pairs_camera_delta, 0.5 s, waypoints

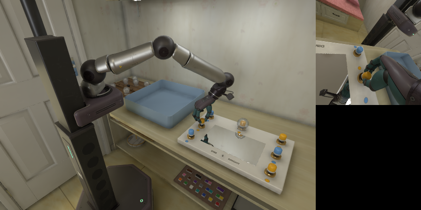R 238 80 904, 6 87 49, -99 13 -11, 17, tips 15 29 124, 24 61 125, 6 63 125, -10 43 56, -22 42 51. Base. Camera 606, -5 -87 -49

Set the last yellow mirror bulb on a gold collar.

position x=-1 y=+1 z=+0 rotation rx=+3.8 ry=+47.8 rz=+27.7 grip=-15 thumb thumb_x=+2 thumb_y=+22 thumb_z=-7 index index_x=-2 index_y=-9 index_z=-3 middle middle_x=+0 middle_y=-11 middle_z=-4 ring ring_x=+0 ring_y=-1 ring_z=+0 little little_x=+1 little_y=+0 little_z=+0 | base forward=+0 left=+0 turn_left=+0.0
